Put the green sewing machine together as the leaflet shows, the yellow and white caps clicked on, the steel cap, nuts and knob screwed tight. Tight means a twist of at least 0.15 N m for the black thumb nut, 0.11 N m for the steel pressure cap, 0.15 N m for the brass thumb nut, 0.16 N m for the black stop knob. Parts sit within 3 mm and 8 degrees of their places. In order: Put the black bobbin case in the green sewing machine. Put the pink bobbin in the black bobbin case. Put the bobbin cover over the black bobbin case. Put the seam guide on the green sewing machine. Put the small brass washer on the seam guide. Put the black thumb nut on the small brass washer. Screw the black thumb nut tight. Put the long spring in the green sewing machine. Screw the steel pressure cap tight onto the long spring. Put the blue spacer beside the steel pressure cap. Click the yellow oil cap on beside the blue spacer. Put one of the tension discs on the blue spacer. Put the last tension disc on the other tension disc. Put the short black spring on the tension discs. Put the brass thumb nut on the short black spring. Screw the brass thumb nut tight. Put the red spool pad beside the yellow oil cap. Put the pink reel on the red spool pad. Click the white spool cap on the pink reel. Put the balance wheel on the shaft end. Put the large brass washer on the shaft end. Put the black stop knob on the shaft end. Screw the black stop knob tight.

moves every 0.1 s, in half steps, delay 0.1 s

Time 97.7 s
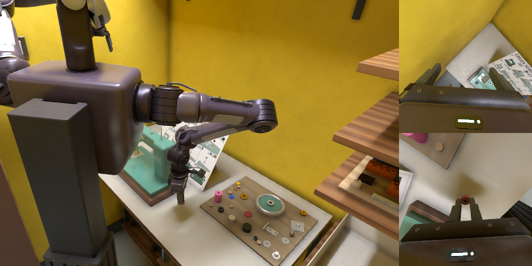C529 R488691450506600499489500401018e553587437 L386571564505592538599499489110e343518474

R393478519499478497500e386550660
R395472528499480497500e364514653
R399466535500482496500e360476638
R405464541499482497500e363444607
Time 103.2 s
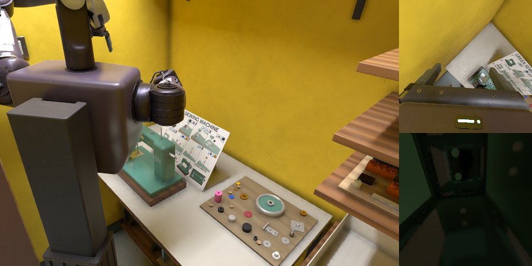C529 R415692518500600500569500427028e474584494 L385571564505592538599499489110e343518473

R502496497
R499486494
R496474488
R494466465500506500500
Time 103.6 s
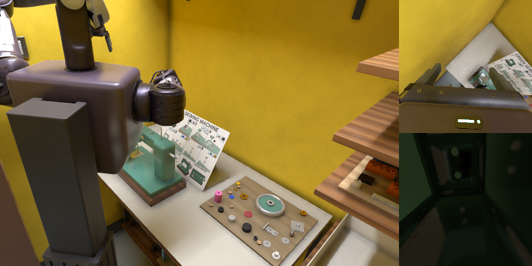C529 R414690517500600500569500427027e474582494 L385571564505592538599499489110e343518473

R497462441500512500500
R513468420500520500500
R531478406500528500500
R539484402500532500500
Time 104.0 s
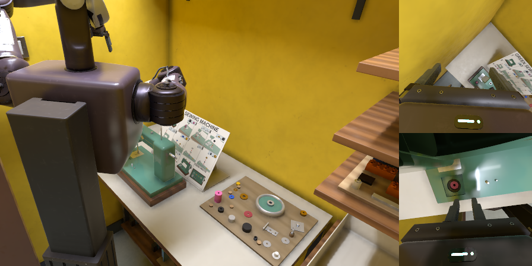C529 R414684506500600500562500421027e479580494 L385571564505592538599499489110e343518473

R540486400500532500500
R540488400500532500500
R543490399500532500500
R548492403500534500500e529504495
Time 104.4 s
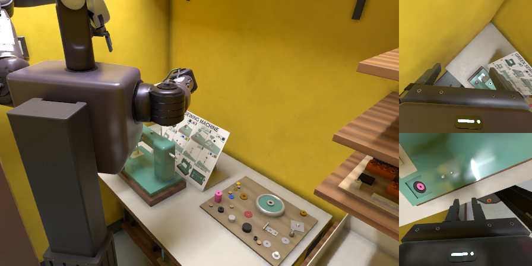C529 R424680482500600500538501408027e491582493 L385571564505592538599499489110e343518473

R553498406498534499500e523492498
R560506410498534499500e527502496
R565514416500536500500e536516492
R572522425500536500500e547528485
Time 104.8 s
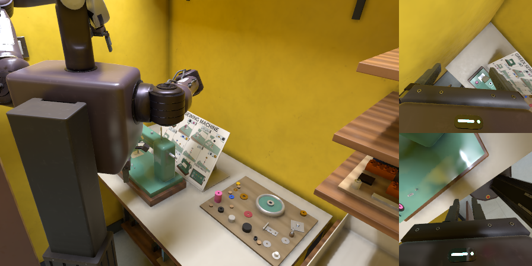C529 R435680464500600500516500401027e495582493 L385571564505592538599499489110e343518473

R578530434500534500500e568546472
R584538447500532500500
R589542457500530500500e610532442
R595538466500532500500e628512423
